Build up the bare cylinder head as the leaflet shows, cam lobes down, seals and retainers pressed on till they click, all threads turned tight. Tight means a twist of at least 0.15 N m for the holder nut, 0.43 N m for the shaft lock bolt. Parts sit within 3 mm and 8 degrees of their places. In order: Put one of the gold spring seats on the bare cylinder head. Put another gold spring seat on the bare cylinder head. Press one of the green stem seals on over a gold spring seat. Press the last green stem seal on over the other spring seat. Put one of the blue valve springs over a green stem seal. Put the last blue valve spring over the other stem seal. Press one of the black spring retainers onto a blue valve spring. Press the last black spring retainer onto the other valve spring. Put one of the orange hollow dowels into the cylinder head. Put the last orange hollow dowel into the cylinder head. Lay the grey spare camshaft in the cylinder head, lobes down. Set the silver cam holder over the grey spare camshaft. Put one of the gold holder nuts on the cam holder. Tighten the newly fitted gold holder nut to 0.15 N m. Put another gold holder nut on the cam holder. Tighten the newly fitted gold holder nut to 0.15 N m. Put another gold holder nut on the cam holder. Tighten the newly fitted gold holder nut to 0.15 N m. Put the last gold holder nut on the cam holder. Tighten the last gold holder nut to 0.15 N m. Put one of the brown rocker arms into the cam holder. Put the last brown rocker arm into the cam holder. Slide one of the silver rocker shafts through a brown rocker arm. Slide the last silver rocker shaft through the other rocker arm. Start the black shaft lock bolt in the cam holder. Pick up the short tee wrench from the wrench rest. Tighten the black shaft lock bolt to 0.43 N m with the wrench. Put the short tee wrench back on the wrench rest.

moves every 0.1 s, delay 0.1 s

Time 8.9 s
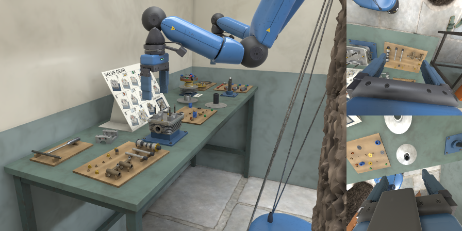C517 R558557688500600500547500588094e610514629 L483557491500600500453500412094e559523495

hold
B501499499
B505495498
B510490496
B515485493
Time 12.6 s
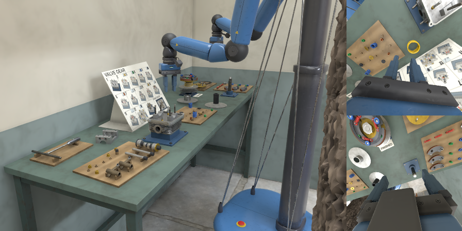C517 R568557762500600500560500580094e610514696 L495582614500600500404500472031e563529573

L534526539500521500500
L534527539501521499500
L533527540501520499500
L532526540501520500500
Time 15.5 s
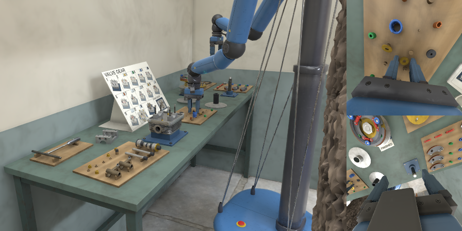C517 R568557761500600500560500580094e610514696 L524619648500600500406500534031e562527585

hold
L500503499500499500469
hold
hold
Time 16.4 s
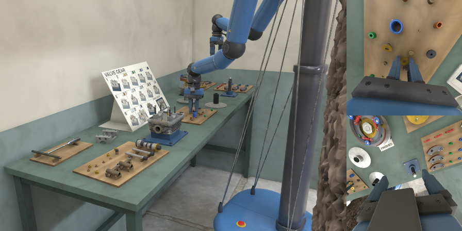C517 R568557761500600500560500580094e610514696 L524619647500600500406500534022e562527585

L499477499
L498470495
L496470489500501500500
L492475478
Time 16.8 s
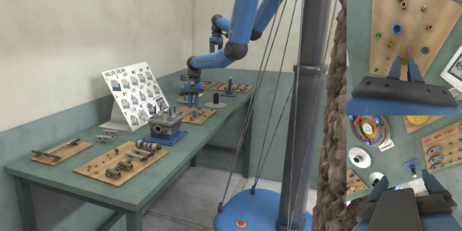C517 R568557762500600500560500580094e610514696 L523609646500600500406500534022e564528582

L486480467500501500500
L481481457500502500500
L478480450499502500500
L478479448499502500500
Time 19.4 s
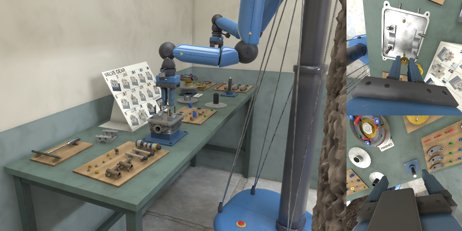C517 R568557761500600500560500580094e610514696 L491589574500600500410500543022e571529567

L500515500
L500513500
L500510500
L500508500
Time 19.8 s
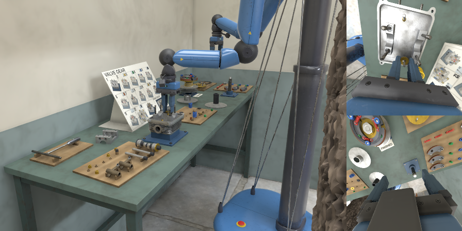C517 R568557761500600500560500580094e610514696 L491595574500600500410500543022e571529567

L500507499
L500507499
L500504500
hold
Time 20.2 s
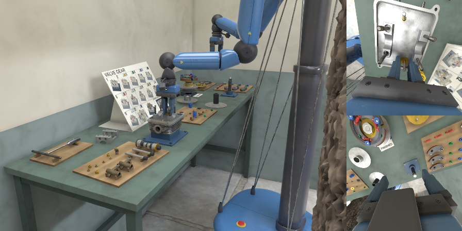C517 R568557762500600500560500580094e610514696 L491598574500600500410500543022e571529567

hold
L500501500500500500510
L500501500500500500509
hold
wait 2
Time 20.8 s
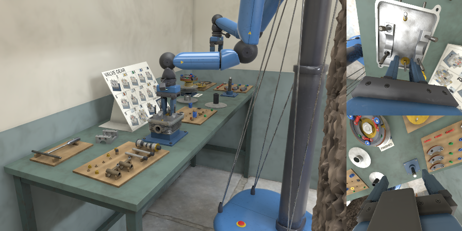C517 R568557761500600500560500580094e610514696 L492598574500600500410500543032e571529567

hold
L498493501
L498479501
L499466500
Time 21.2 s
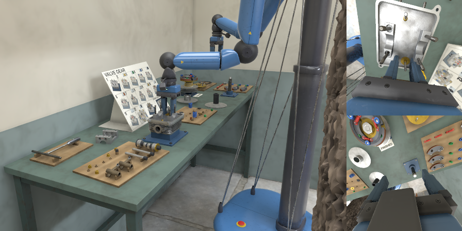C517 R568557761500600500560500580094e610514696 L492598574500600500410500543031e571529567

L501461500
L503467503500501500500
L506479508499501500500
L510491514497501501500
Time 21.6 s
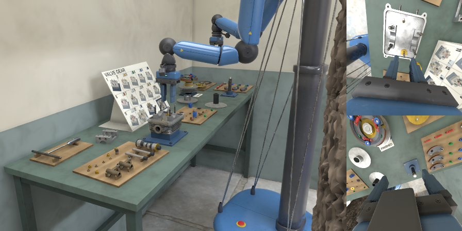C517 R568557762500600500560500580094e610514696 L491582575499600500410499543031e571529567

L513499520496501502500
L519506530495502503500
L526512540492503504500
L530517546491503504500
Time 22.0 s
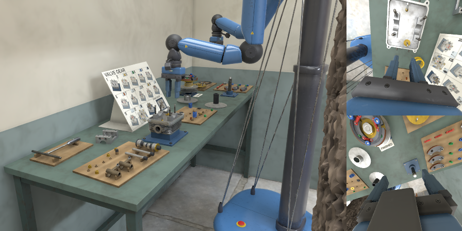C517 R568557761500600500560500580094e610514696 L498581584496600494411499545031e577529566

L532521548492503505500
L531523549492503505500
L531524549492503505500
L531523549492504505500
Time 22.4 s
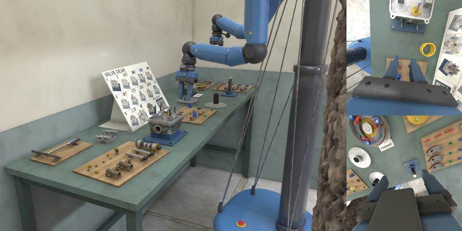C517 R568557761500600500560500580094e610514696 L512590605488597480413499549031e578529563

L531523549492504504500
L529522548492503504500
L527521544493502505500
L522520534495502504500
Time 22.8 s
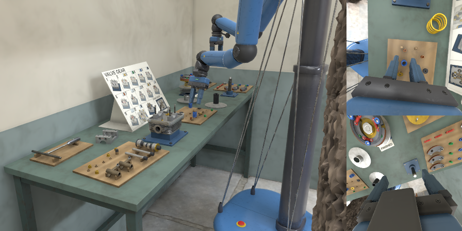C517 R568557761500600500560500580094e610514696 L525600626478592468416499554031e570529573

L513520520497501501500
L505515509
L502507503
L501502501
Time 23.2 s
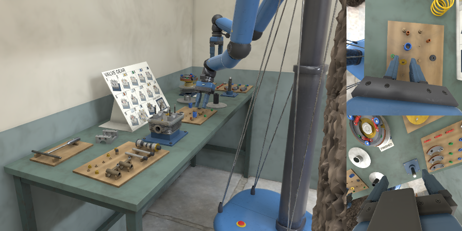C517 R568557762500600500560500580094e610514696 L532608636474589463417499556031e568527586

L500500501500501500500
hold
L500500500500500500500
hold
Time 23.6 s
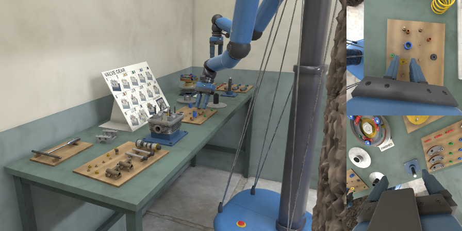C517 R568557761500600500560500580094e610514696 L532609636474589463417499556031e568527586

hold
hold
L500505500501498500500
L500511500501496499500
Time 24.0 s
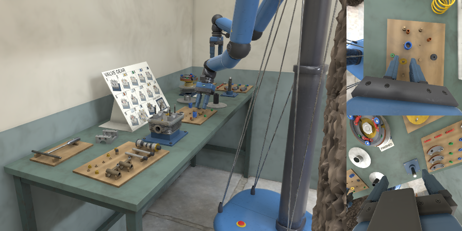C517 R568557761500600500560500580094e610514696 L532609636474589463417499556031e568527586

L500514500501496499500
L500514500
L500511500500499499500
L500507500
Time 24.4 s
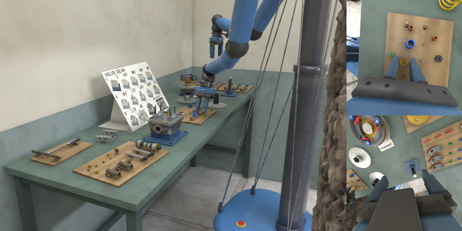C517 R568557762500600500560500580094e610514696 L532615636477590463415500552031e566527589

hold
L500501500
hold
hold
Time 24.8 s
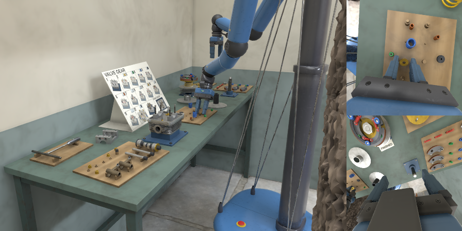C517 R568557761500600500560500580094e610514696 L532617636478590463414500552031e566526591

L500499500500500500469
hold
hold
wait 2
L500500500
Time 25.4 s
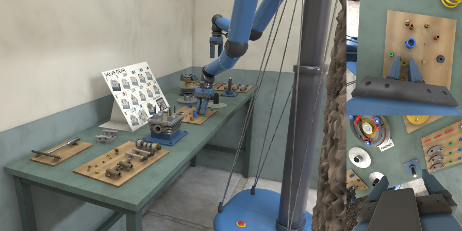C517 R568557761500600500560500580094e610514696 L532617636478590463414500552022e566526591

L500498500
L500486500
L500474498
L497471492501500500500
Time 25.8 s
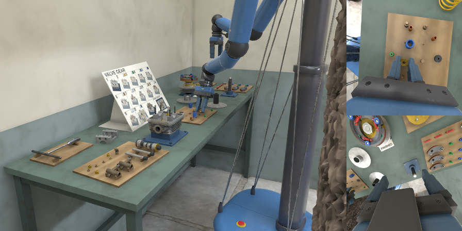C517 R568557762500600500560500580094e610514696 L532613636478590463414500552022e566526589

L492472484502499499500
L485475472503499498500
L479478461505499498500
L475479452506498497500
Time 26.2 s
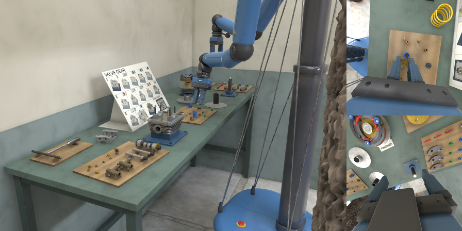C517 R568557762500600500560500580094e610514696 L527601627480592467414500551022e569529577

L473478448506498497500
L473477447506498497500
L473477447506498497500
L473477448506499497500
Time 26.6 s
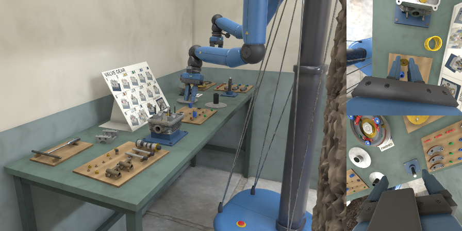C517 R568557761500600500560500580094e610514696 L515591605487596477412500548022e577529562

L473478448505499497500
L472481446505498497500
L471485445506498497500
L470490445507498496500
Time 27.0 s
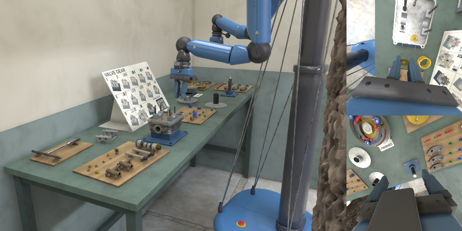C517 R568557762500600500560500580094e610514696 L503582582492599486411500546022e583529563

L470495445507498496500
L472499446506498497500
L475501451505498498500
L481504464504499498500
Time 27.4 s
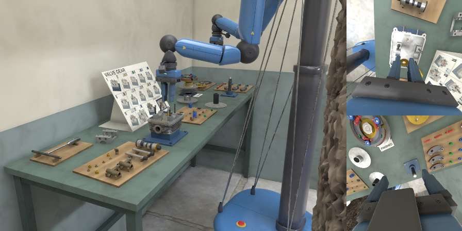C517 R568557762500600500560500580094e610514696 L490580559498600497410500543022e572529567

L488508478
L494514489501500500500
L498517496
L500512500
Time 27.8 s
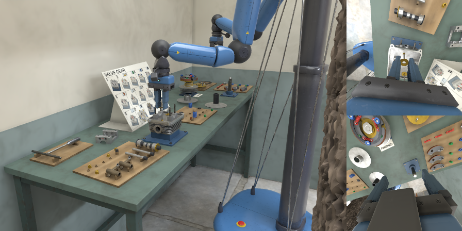C517 R568557761500600500560500580094e610514696 L485585550500600500410500543022e564529566

L500505500
hold
hold
hold
hold
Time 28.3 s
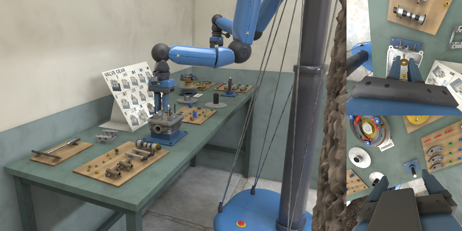C517 R568557761500600500560500580094e610514696 L485588550499600500410499543022e564529565

hold
L501504500
L501509500
L500514500
L500516500
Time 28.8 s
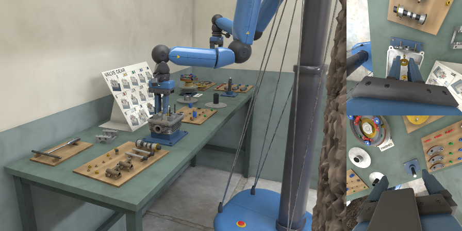C517 R568557762500600500560500580094e610514696 L485590550500600500410499543022e564529566

L500514500
L500510500
L500506500
L500505500
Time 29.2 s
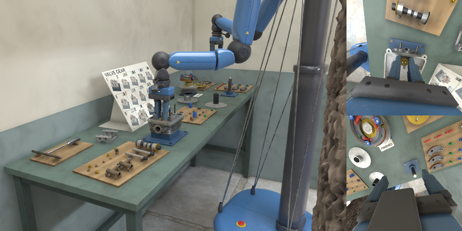C517 R568557761500600500560500580094e610514696 L485596550500600500410499543022e564529565

L500506500
L500509500500500500500
hold
L500509500501500499500
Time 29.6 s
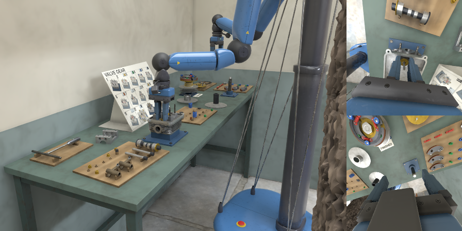C517 R568557762500600500560500580094e610514696 L485597550499600499410500543022e563529565

hold
hold
L501509500501500499510
L501509500501500499505
hold
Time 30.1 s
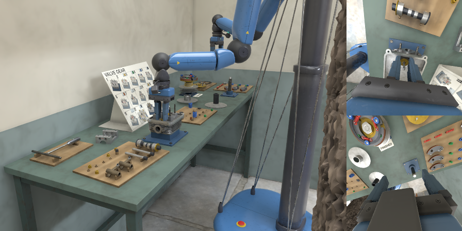C517 R568558762500600500560500580094e610514696 L485597550499600499410500543022e563529565

hold
hold
L504505499
L503501499
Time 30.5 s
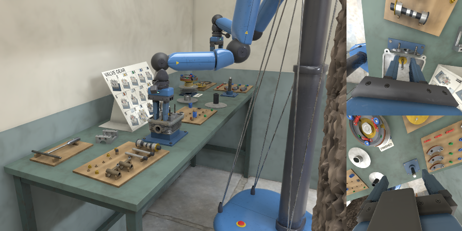C517 R568558762500600500560500580094e610514696 L484597551499600499410500543028e563529565

L503498499
L502495500501500500500
L500494501
L500496501
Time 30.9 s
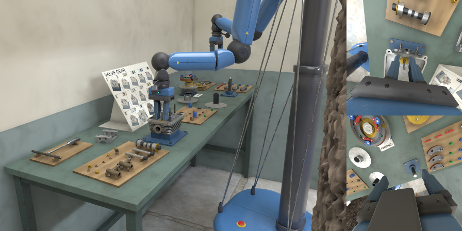C517 R568557761500600500560500580094e610514696 L485596550500600500410500543027e564529565

hold
hold
L500500499
hold
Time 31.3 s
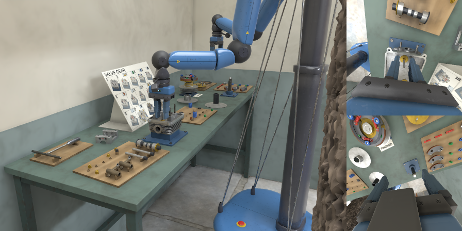C517 R568557762500600500560500580094e610514696 L485595551500600500410500543027e564529565

hold
hold
L500500500500500500492
L500500500
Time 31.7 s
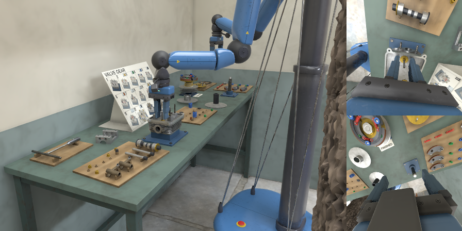C517 R568557761500600500560500580094e610514696 L485595550500600500410500543027e564529565

hold
hold
hold
hold
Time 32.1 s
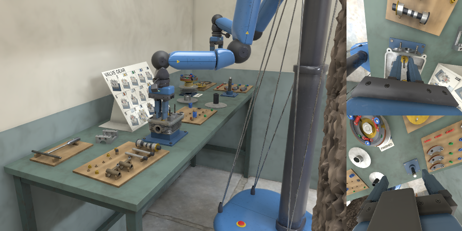C517 R568557761500600500560500580094e610514696 L485595550500600500410500543019e563529565

L501498500
L501487500
L500475500
L500469501
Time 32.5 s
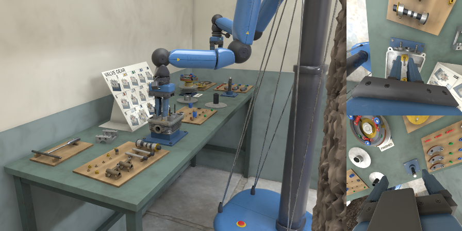C517 R568557761500600500560500580094e610514696 L485591550500600500410500543019e564529566

L502471504
L505481512
L508491522
L513497536
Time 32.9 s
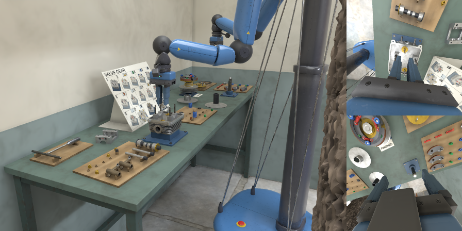C517 R568557761500600500560500580094e610514696 L487580554500600500410500543019e565529566

L518500548
L522503554
L525506555
L530512551
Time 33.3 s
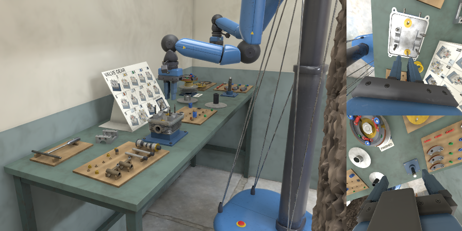C517 R568557762500600500560500580094e610514696 L495581576500600499410500543019e573529567

L534518548
L535521546
L536522544
L537523544
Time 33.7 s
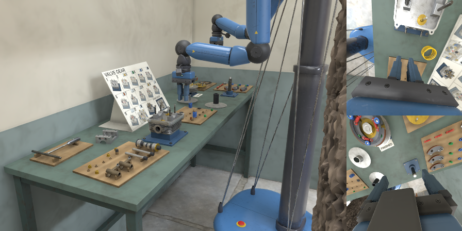C517 R568557761500600500560500580094e610514696 L510589597500600499410500543019e582529563

L537523545
L536523545
L536523544
L533522540
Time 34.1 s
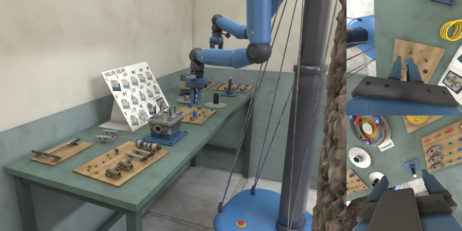C517 R568557761500600500560500580094e610514696 L527599616499600499410500543019e582529559

L528520535
L519519524
L510518513
L504512505
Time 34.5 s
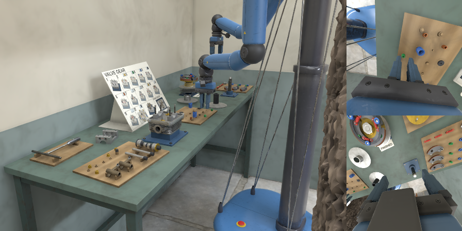C517 R568557762500600500560500580094e610514696 L538608629500600499410500543019e577529561

hold
L500500500
L500500500
hold
